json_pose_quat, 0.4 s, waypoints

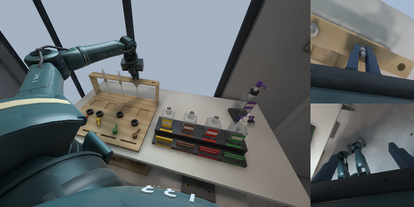R 339 -351 1151, 0 0 -100, -34 -94 0, 110. L 519 553 990, 28 20 -94, 57 -82 0, 14. Base. Head 39 40. Camera 95 54 1335, 59 48 -65, 64 -77 0
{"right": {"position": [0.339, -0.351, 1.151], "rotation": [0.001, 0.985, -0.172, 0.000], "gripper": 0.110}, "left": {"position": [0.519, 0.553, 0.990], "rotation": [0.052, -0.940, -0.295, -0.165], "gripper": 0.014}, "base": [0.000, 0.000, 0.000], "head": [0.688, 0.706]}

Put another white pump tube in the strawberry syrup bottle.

{"left": {"position": [0.520, 0.549, 1.137], "gripper": 0.000}}
